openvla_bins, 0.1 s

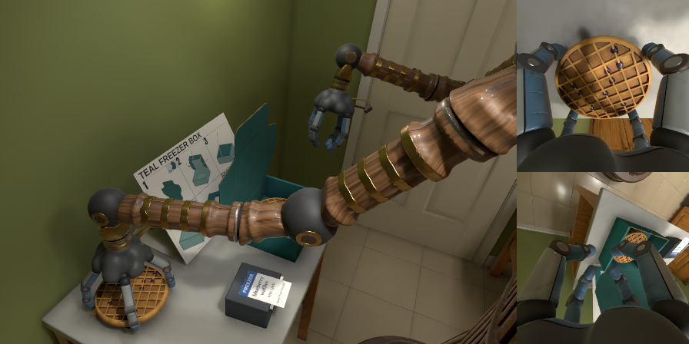R 216 -97 1253, -23 93 30, -71 5 -70, 43, tips 0 -31 179, 32 0 179, 0 31 179, -32 0 179. L -321 301 944, -4 81 59, 94 -17 29, 174, tips 0 99 180, 96 1 180, 0 -95 180, -95 1 180. Base. Camera 1671, 4 -81 -59

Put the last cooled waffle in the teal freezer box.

123 117 126 119 128 131 57 128 128 128 128 128 128 128 128 128 128 128 128 128 118 120 128 128 128 208 128 128 128 128 128 128 128 128 128 128 128 128 128 128 128
